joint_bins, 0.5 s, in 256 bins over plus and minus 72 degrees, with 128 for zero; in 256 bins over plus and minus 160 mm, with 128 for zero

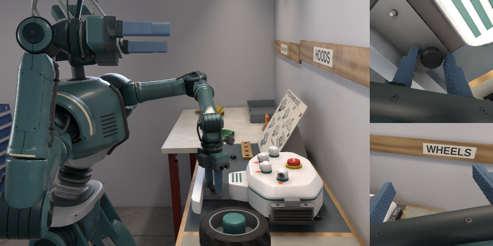R joints 42 68 34 122 -98 84 2, 374 -399 545, 97 22 -7, 23 -94 25, 110. L joints 96 15 -107 96 -85 74 117, 423 11 76, -1 0 -100, 61 -79 0, 37. Torso joints 424. Base. Camera 499 -1030 550, -14 96 -24, 99 13 -7

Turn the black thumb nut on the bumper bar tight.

128 128 128 128 128 128 128 255 128 128 128 127 129 128 157 86 128 128 128 128
